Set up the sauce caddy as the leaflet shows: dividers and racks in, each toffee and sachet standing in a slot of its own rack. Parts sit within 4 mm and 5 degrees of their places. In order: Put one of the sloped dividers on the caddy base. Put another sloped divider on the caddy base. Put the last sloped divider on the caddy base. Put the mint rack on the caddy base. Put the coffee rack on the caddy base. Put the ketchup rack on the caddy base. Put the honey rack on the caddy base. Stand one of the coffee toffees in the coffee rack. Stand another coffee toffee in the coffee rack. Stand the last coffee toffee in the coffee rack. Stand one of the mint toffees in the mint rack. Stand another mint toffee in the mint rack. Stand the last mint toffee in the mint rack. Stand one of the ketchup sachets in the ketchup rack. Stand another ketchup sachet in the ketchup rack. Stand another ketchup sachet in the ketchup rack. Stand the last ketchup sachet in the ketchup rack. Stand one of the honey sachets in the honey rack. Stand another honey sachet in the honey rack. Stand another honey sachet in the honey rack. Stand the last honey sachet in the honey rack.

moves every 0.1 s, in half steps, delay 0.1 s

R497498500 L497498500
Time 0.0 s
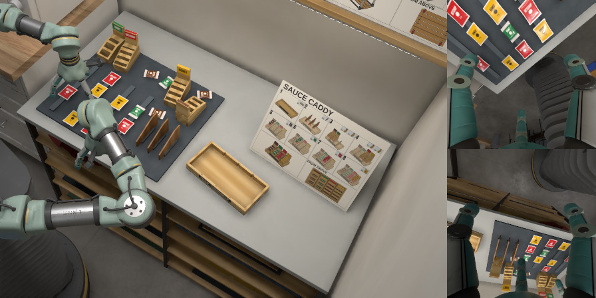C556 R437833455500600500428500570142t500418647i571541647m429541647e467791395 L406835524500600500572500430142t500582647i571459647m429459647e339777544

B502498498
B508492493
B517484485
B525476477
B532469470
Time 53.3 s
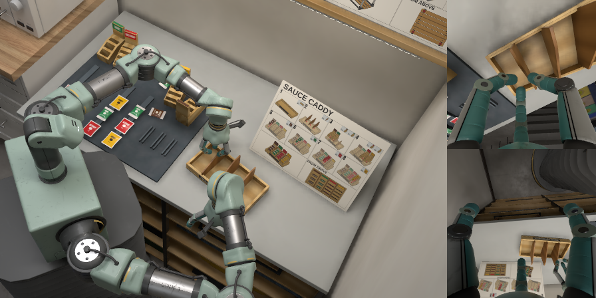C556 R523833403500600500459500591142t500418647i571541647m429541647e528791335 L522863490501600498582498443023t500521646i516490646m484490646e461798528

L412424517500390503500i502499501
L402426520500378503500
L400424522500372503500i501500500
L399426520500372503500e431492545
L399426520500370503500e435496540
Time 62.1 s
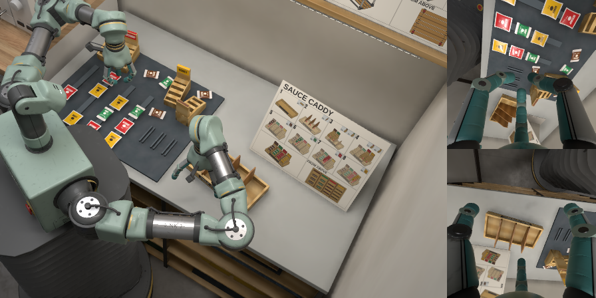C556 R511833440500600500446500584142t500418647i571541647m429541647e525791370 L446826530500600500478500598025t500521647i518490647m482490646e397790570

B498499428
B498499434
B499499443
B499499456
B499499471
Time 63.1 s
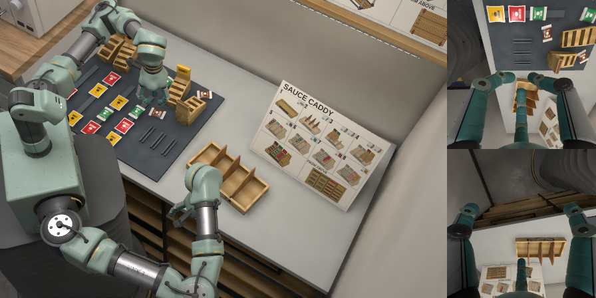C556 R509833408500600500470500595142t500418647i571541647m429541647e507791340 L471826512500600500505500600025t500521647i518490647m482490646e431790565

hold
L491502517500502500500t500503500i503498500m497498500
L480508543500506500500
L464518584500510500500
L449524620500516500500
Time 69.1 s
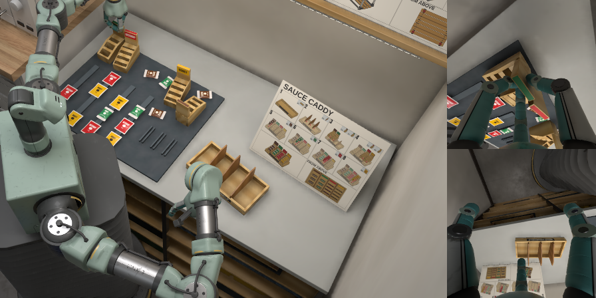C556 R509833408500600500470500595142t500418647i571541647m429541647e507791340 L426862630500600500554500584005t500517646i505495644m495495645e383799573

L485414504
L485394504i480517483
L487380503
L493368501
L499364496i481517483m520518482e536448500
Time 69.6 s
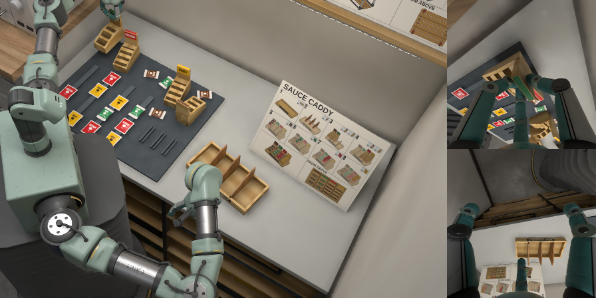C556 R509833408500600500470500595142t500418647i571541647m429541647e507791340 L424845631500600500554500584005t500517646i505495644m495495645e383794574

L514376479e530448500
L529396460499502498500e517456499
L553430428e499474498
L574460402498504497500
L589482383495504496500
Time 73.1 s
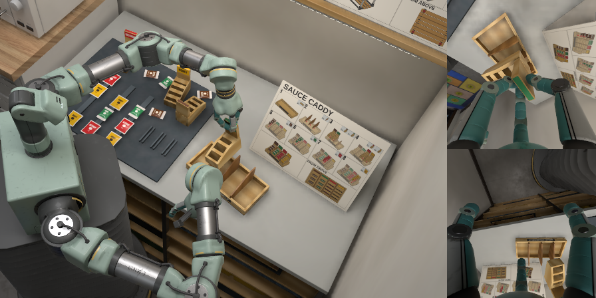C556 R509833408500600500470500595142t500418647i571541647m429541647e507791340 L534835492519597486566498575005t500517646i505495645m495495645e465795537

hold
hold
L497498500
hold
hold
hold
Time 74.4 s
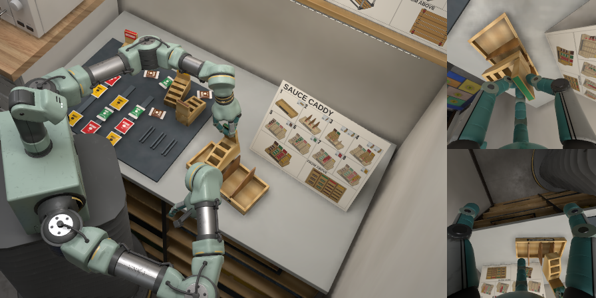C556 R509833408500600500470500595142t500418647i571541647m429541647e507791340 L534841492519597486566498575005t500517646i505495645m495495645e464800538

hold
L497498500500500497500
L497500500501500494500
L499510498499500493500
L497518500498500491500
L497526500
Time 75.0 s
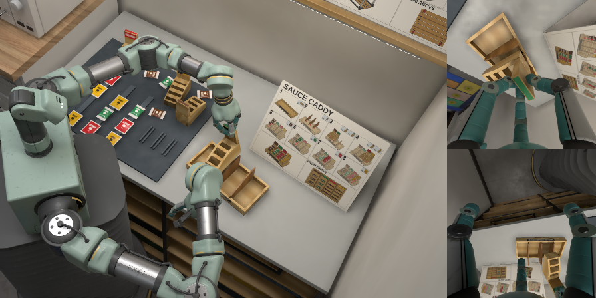C556 R509833408500600500470500595142t500418647i571541647m429541647e507791340 L534842492522596486566496575005t500517646i505495645m495495645e464801539

L496526501
L492516503
L488508507500500500500
L487502510504500505500
L489500506507500509500
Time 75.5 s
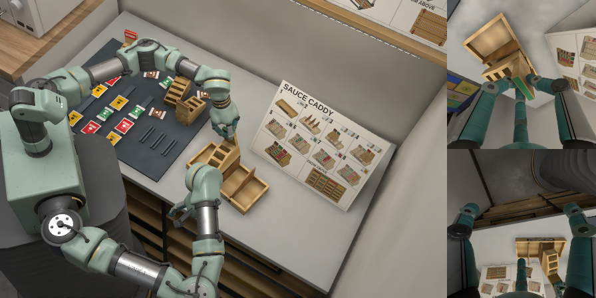C556 R509833408500600500470500595142t500418647i571541647m429541647e507791340 L534846493524596486566495575005t500517646i505495645m495495645e462804540

L507504492519500521500
L521506478525500529500
L525504473525500529500
L521500478520498523500
hold
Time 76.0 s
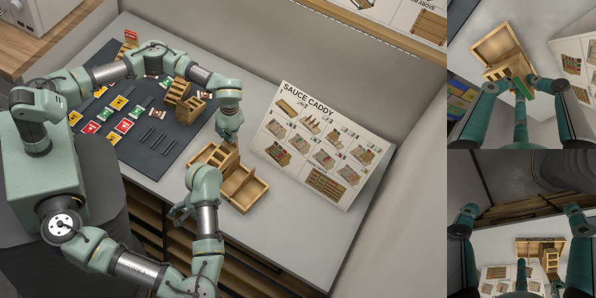C556 R510833408500600500470500595142t500418647i571541647m429541647e507791340 L536848491508600499567495574005t500517646i505494645m495495645e471797528

hold
hold
hold
hold
hold
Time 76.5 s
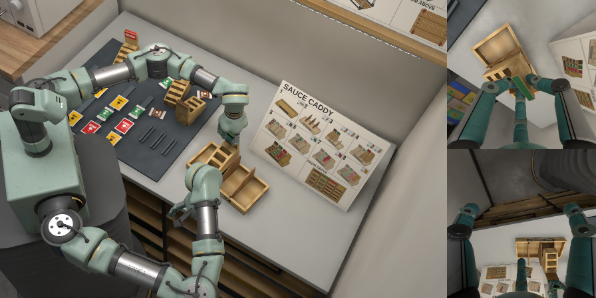C556 R509833408500600500470500595142t500418647i571541647m429541647e507791340 L537848490506600502566495575005t500516646i505494645m495495645e472795525

L499508498500502500500
L499522496501502502500
L501542494502502503500
L502554493
L501550492502500503500e512538476
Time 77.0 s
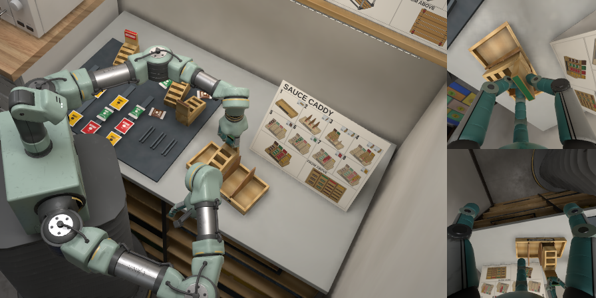C556 R509833408500600500470500595142t500418647i571541647m429541647e507791340 L537853489505600503567495574005t500516646i505494645m495495645e473798524

L500538490
L499530496496500505500
L500528503493500508500
L503530508491500507500
L505532509492500506500
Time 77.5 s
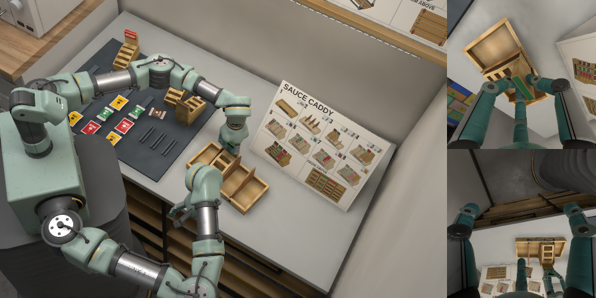C556 R509833408500600500470500595142t500418647i571541647m429541647e507791340 L538861489501600501567499574005t500517646i505494645m495495645e474804521

L503526508494500505500
L501516504
hold
hold
hold
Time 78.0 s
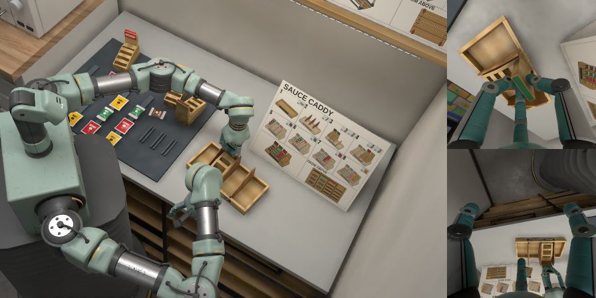C556 R509833408500600500470500595142t500418647i571541647m429541647e507791340 L539864490499600498567502574005t500517646i505495644m495495645e475806520

hold
Lt500482491i483512487m518512486
L494498499t500494497i494504496m507505496
Lt500501500i501500500m499500500
L494494499t500502500i502499500m498499500
L497474500t500502500i502499500m497498500
L496450501t500499499i499500499m500500499
L489426509t500503499i504498500m496498500
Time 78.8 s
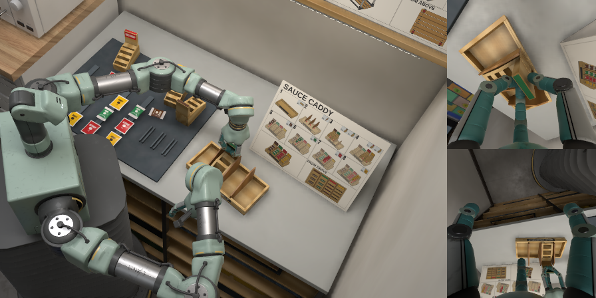C556 R510833408500600500470500595142t500418647i571541647m429541647e507791340 L539862489499600498567502574011t500520647i508493645m492493645e475804520

L476420518t500508500i511495501m489495501
L448438548502496499500t500509500i512495501m488495501
L419464575502494499500t500503500i510496501
L393486603502492499500t500497500i505498501m495498501
L377496618500490500500
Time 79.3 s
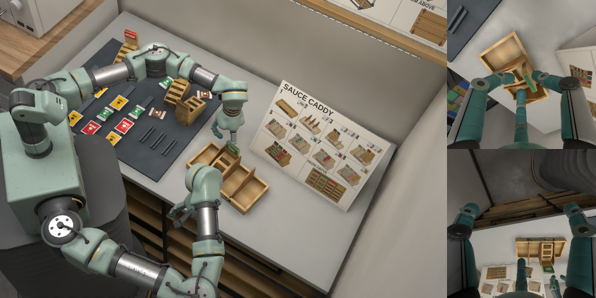C556 R509833408500600500470500595142t500418647i571541647m429541647e507791340 L529851499500600499566501575032t500526646i519488646m481488646e467798534

L369500624500490500500e387516625
L366500624500490500500e375518617
L367500623501490502500i501500500
L372500619501490502500
L393500600501492502500
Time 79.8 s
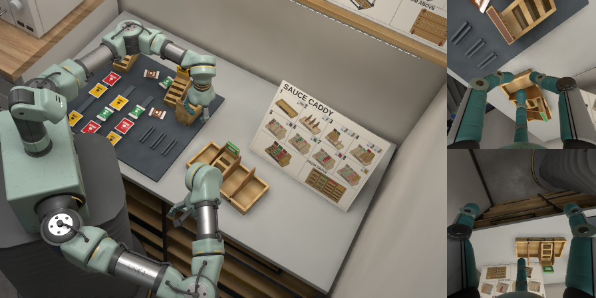C556 R509833408500600500470500595142t500418647i571541647m429541647e507791340 L505852524500600500560500580032t500524646i521488646m480488647e443801558

L418500576501494502500
L449498545
L472498522
L488498507500498500500
hold
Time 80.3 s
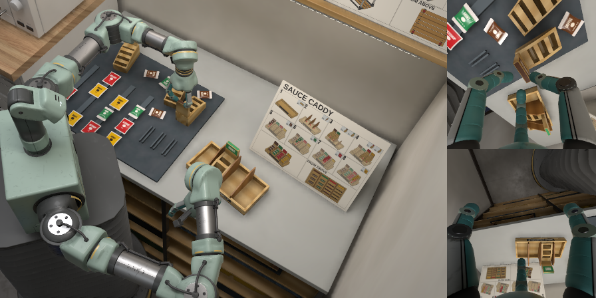C556 R509833408500600500470500595142t500418647i571541647m429541647e507791340 L494852534500600500558500581032t500524646i521488646m480488647e431800565

hold
hold
L499510498
L498522497
L498542497
L496556495t500496500i497502500m504503500
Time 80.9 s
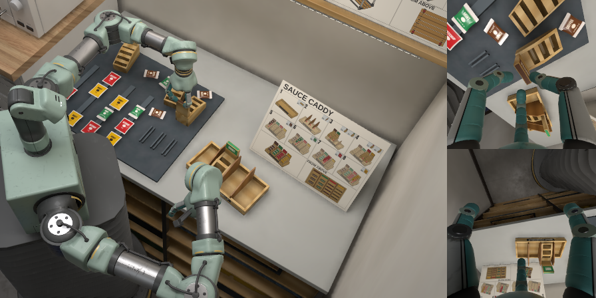C556 R509833408500600500470500595142t500418647i571541647m429541647e507791340 L494854534500600500558500582032t500524646i521488646m480488647e431802565

L496556495502498499500t500495500i496502500
L496548495i496502500m504503500
L498530497t500495500i496502500m505503500
Lt500500501i496503500m505503500
Lt500501500i496503500m505503500
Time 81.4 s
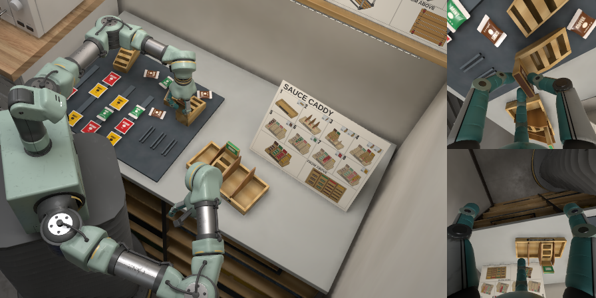C556 R509833408500600500470500595142t500418647i571541647m429541647e507791340 L494864533500600500557500582021t500518647i516490646m485491647e430807564

Li496503500m505503500
Lt500500499i496502500m505503500
Li496502500m505503499
L497498500i496502500m506503499
Li496503500m506504499
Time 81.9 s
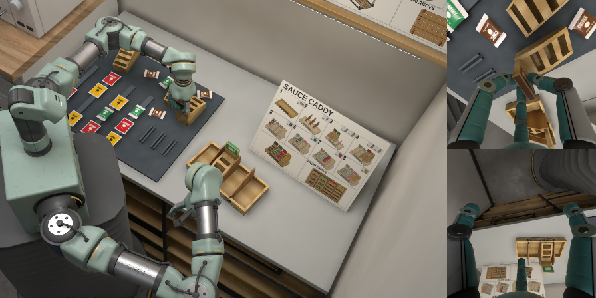C556 R509833408500600500470500595142t500418647i571541647m429541647e507791340 L494864533500600500557499582013t500521647i511494647m491494647e430807564

Li496503500
Li499501499m501502499
Lt500490496i489506493m511508492
Lt500481491i479512484m521513483
Lt500476487i473516478m527517476
L499496498
L499488498
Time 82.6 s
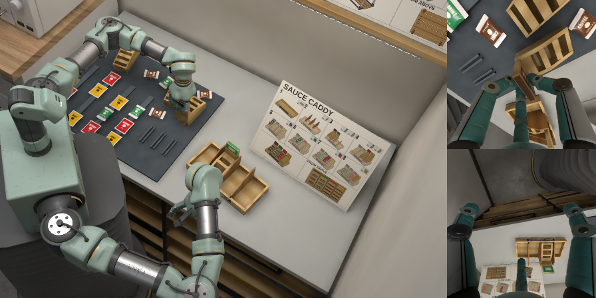C556 R509833408500600500470500595142t500418647i571541647m429541647e507791340 L494865533500600500557499582005t500518646i506496645m496496646e430807564

L499476498
L498444497
L498416497499502498500
L496402488499514498500
L494408472500528500500
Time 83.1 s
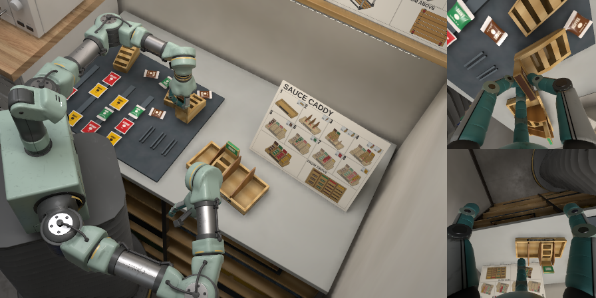C556 R509833408500600500470500595142t500418647i571541647m429541647e507791340 L494855533501600500558500581005t500518646i506496645m496496646e430802565

L488432449502556499500
L484458427503582500500
L480478409503606500500
L479488398503618500500
L478490390503626500500
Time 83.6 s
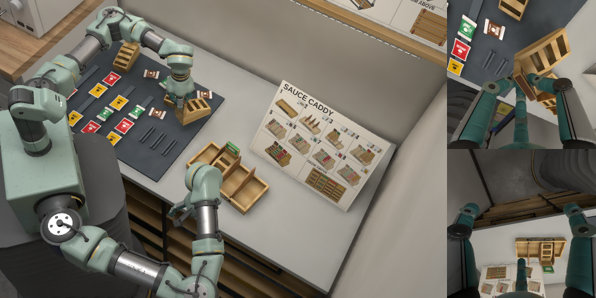C556 R509833408500600500470500595142t500418647i571541647m429541647e507791340 L491846520501600501591499541005t500518646i506496645m496496646e435795563

L477492389501628502500
L480492392501630502500
L484492398500630500500
L502490418500630500500
L523488442500628500500
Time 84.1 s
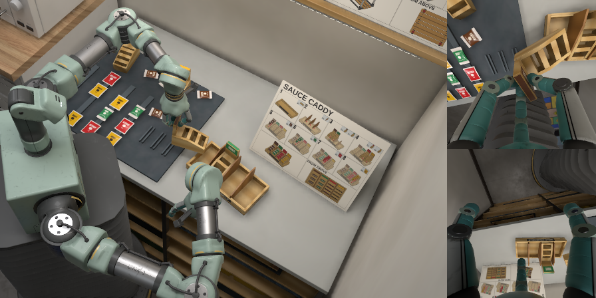C556 R509833408500600500470500595142t500418647i571541647m429541647e507791340 L488845500501600501590500456005t500518646i506496645m496496646e446790556

L555486473501628502500
L579486497501628502500
L595486515503630500500
L603486522502630499500
L605486525502630499500
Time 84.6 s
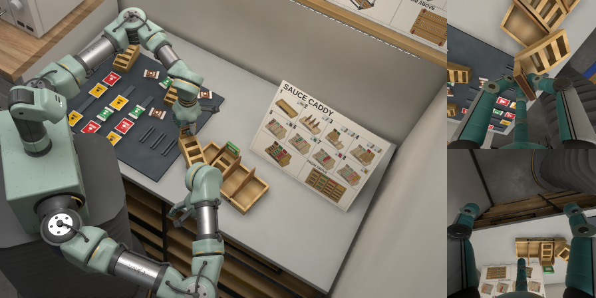C556 R509833408500600500470500595142t500418647i571541647m429541647e507791340 L502844498501600502526502403005t500518646i506496645m496496646e454782548

L605484525500630500500
L601484526503626500500
L594486523503618500500e545490447
L575486518502596499500e539496455
L554490514500570500500e530500464
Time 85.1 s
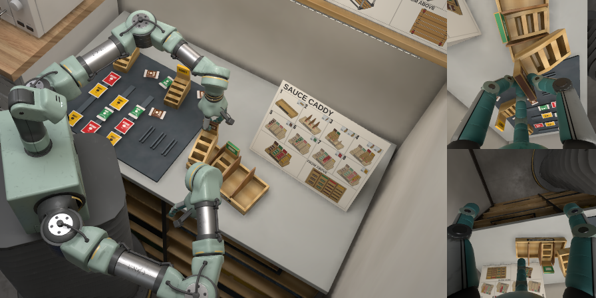C556 R509833408500600500470500595142t500418647i571541647m429541647e507791340 L520842502501600502453503412005t500518646i506496645m496496646e460777541

L529492508500542500500
hold
hold
L498496501
hold
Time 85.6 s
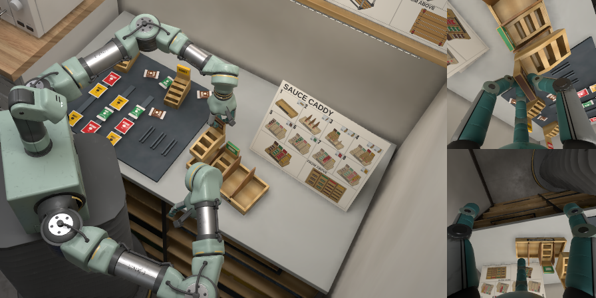C556 R509833408500600500470500595142t500418647i571541647m429541647e507791340 L526841503502600502433503426005t500518646i506496645m496496646e463777536

hold
L497500502499498498500
L495504506
L495516509497496500500
L496528511
L498544507497498500500
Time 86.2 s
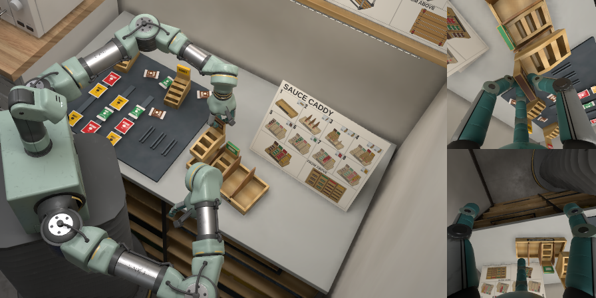C556 R509833408500600500470500595142t500418647i571541647m429541647e507791340 L526842504502600501434502425005t500518646i506496645m496496646e463777537

L501554502
L504560495
L505558491
L503550490
L499542493
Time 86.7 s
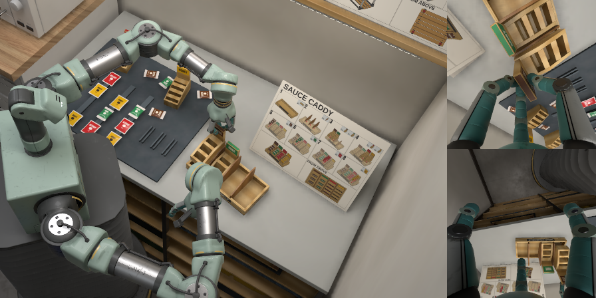C556 R509833408500600500470500595142t500418647i571541647m429541647e507791340 L527854503502600501434502425005t500518646i506496645m496496646e464785537

L496532495
L495524496496500501500
L498526501492500506500
L502530509489500509500
L504530512
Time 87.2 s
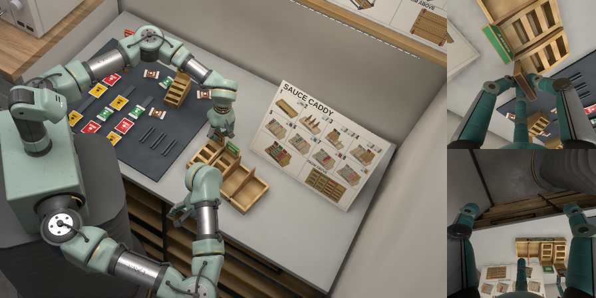C556 R509833408500600500470500595142t500418647i571541647m429541647e507791340 L527861503500600498434498425005t500518646i506496645m496496646e465790537

L502526509
L499516506
hold
hold
hold
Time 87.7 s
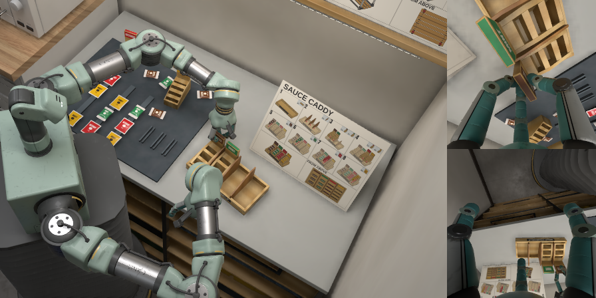C556 R509833408500600500470500595142t500418647i571541647m429541647e507791340 L528865504498600496434496425005t500518646i506496645m496496646e465793536

hold
L498498501t500483492i481511486m521513484
L498496501t500494498i493504496m507505496
Lt500501500i501500500m499500500
L498492501t500502500i502499500m498499500
L498472501t500503499i502498499m497498499
L497448502500498500500t500498499i499500499m501500499
L492426509500492500500t500503499i504498500m496498500
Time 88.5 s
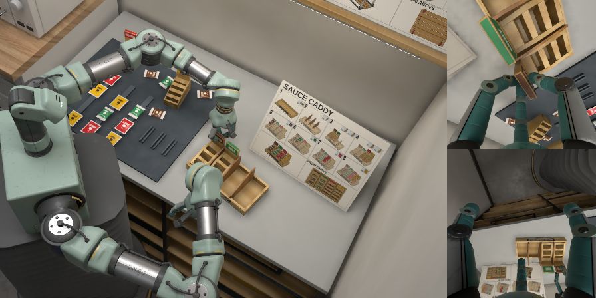C556 R509833408500600500470500595142t500418647i571541647m429541647e507791340 L528862504498600496435496425011t500522646i508495645m493495646e465791536

L480420520500480500500t500508500i511494501m487493501
L455438553501454502500t500510500i512494501
L429464585502426503500t500504500i509495501
L407484615502402503500t500497500m495498500
L392496629502388503500t500494501
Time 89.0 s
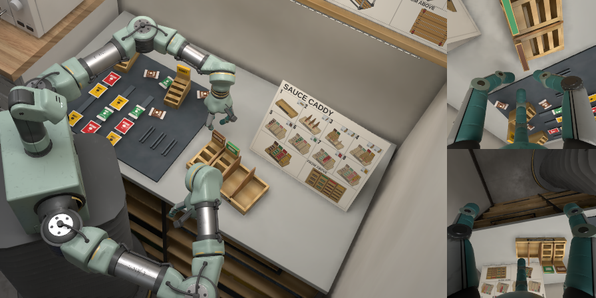C556 R509833408500600500470500595142t500418647i571541647m429541647e507791340 L520852515499600496462496407034t500529646i520489646m481488647e456785547

L386498637504380505500
L384498638504378505500t500497500
L384498638504376505500
L384498638502376503500
L384498638502376503500
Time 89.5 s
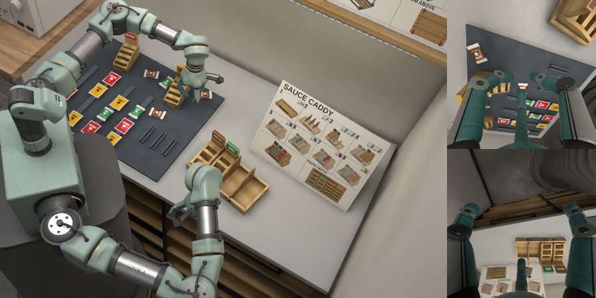C556 R509833408500600500470500595142t500418647i571541647m429541647e507791340 L499852543499600497542498409031t500524646i520488646m480488646e431787564

L385498639502376503500
L384500641504376505500
L384500638504376505500
L384500638502376503500
L384498638504376502500
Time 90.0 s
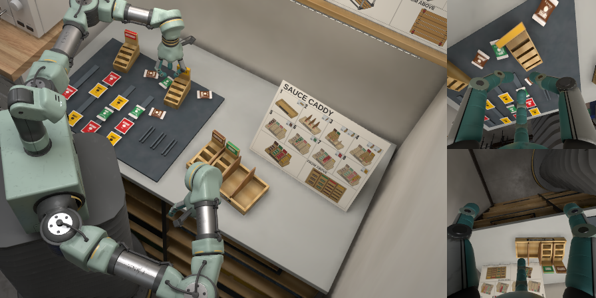C556 R509833408500600500470500595142t500418647i571541647m429541647e507791340 L477852570499600498595500470031t500524646i520488646m480488646e407790573

L384498638504376502500
L384498638504376502500
L386498637502376503500
L386498637502376503500
L387498635504378502500
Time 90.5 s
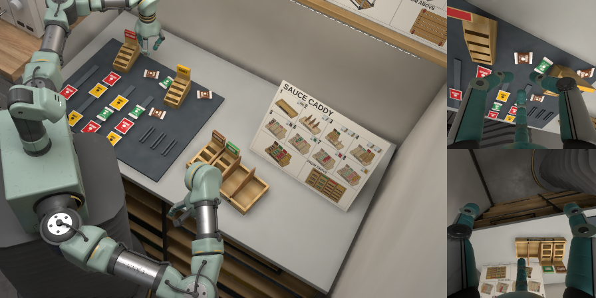C556 R509833408500600500470500595142t500418647i571541647m429541647e507791340 L456852598500600498586501551031t500524646i520488646m480488646e390792574

L391498630504382502500
L408498607503404500500
L430496577503428500500
L459496545503458500500
hold
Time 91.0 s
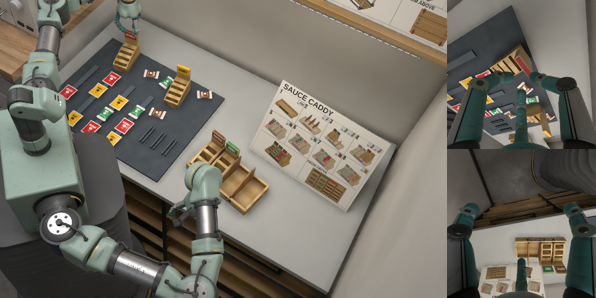C556 R509833408500600500470500595142t500418647i571541647m429541647e507791340 L440853619500600499541501591031t500524646i520488646m480488646e385793574

hold
hold
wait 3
L501496494
hold
L501496494
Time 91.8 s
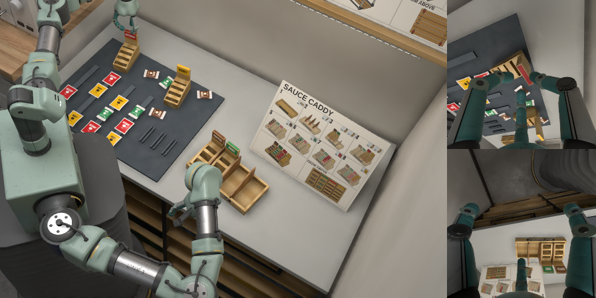C556 R509833408500600500470500595142t500418647i571541647m429541647e507791340 L439853620500600500538500593031t500524646i520488646m480488646e385793574

hold
hold
L500508497
L500520497t500496500i497502500m503502500
L502540496499498498500m504502500
